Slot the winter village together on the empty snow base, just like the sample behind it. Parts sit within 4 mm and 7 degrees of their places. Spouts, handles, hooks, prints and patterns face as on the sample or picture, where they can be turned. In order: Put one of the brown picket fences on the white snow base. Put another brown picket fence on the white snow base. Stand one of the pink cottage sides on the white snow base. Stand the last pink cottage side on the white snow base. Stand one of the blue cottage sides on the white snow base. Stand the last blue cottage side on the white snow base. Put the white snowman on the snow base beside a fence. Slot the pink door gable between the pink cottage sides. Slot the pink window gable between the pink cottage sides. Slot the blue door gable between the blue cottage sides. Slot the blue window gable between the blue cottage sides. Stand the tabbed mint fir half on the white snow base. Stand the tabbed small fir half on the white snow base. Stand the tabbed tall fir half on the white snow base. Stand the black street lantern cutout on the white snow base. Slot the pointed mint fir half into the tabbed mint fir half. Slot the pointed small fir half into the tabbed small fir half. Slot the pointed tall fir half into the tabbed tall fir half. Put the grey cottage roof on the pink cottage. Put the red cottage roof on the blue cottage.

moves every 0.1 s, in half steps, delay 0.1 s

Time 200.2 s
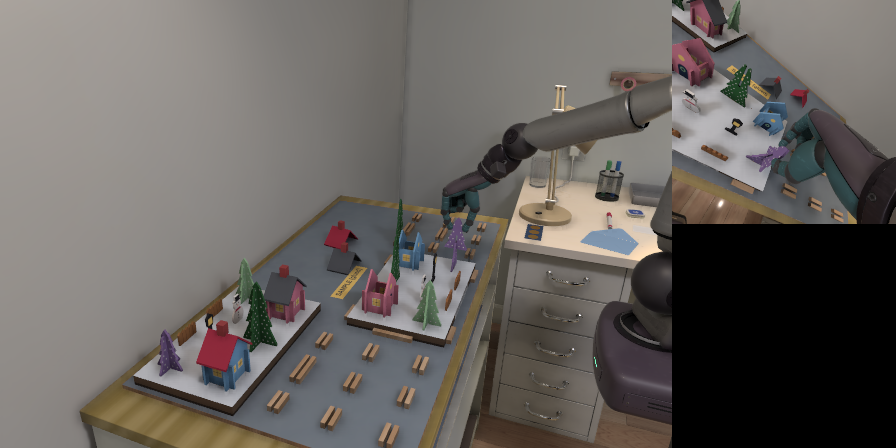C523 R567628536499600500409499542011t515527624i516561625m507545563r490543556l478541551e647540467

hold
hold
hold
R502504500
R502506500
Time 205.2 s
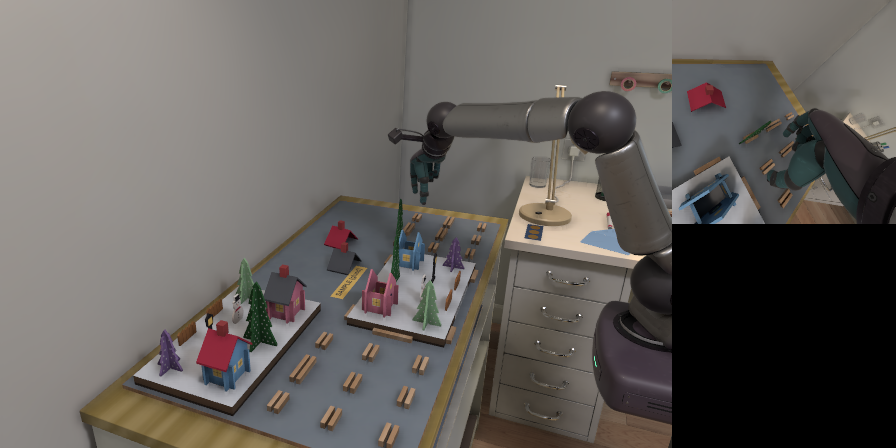C523 R549618566500600500494500600040t515509625i515584625m506544574r490540566l478539559e604552466

R468508561500552500500
R468510559500552500500
R472516551500552500500
R477522541500550500500
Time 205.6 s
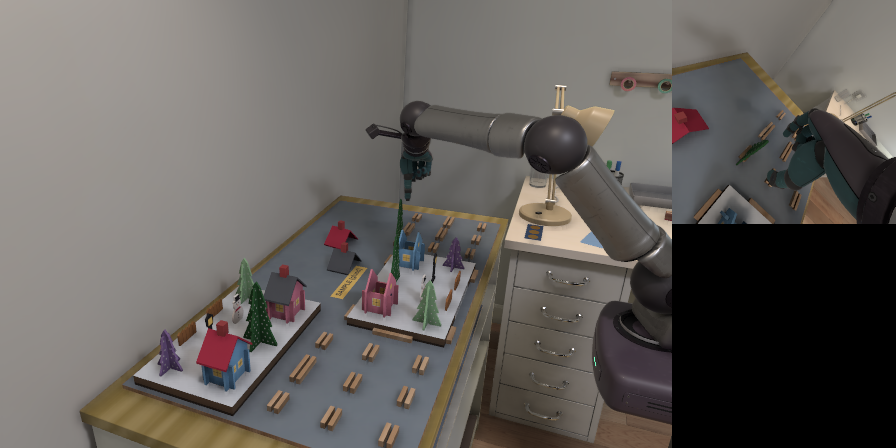C523 R544619576500600500522500598040t515509625i515584625m506544574r490540566l478539559e590563472

R485520528500536500500
R494512514
hold
hold
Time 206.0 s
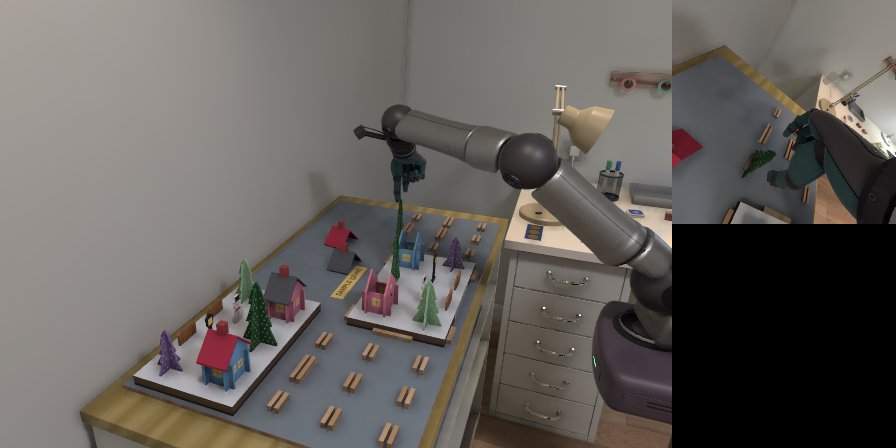C523 R541622580500600500540500592040t515509625i515584625m506544574r490540566l478539559e582572480

hold
hold
R500516500502502500500t500504500i500495500
R500534498
R500550498i500495500
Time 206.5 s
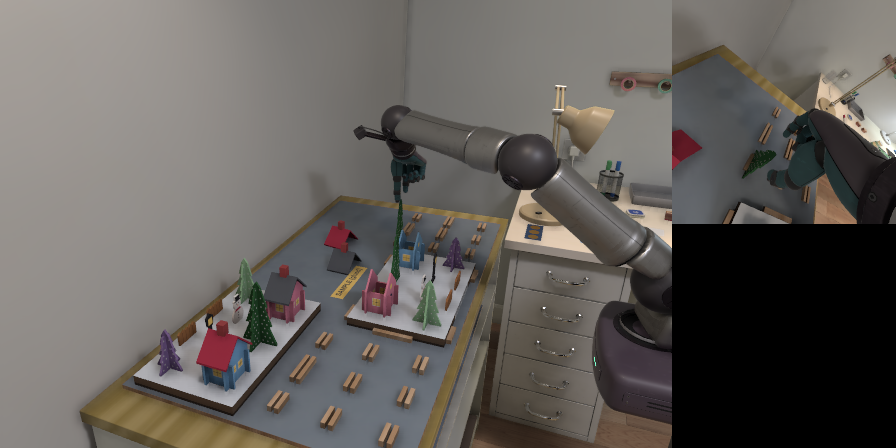C523 R541623580500600500541500591037t515511625i515582626m506544574r490540566l478539559e582573480

R500554498t500503500i500495500
R502546500t500503500i500495500
R502536500t500504500i500495500
R502522500t500504500i500494500
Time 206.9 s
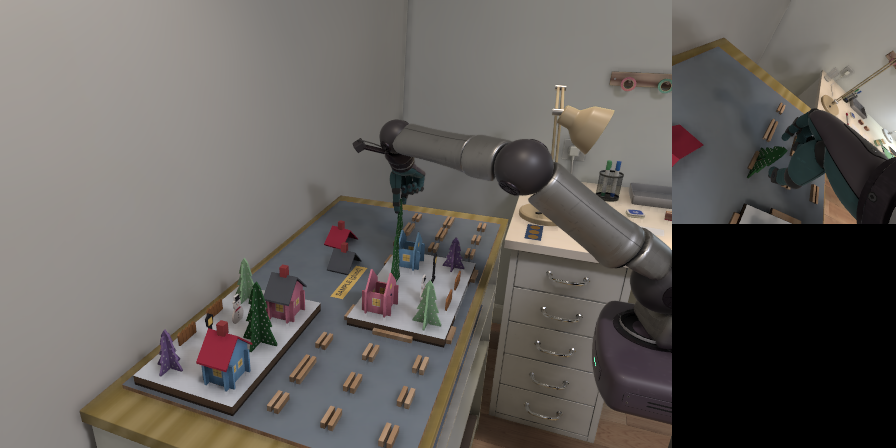C523 R541631580500600501541499591030t515515625i515576626m506544574r490540566l478539559e580575479

Rt500504500i500494500
Rt500505500i500494500
Rt500505500i500494500
Rt500505500i500494500
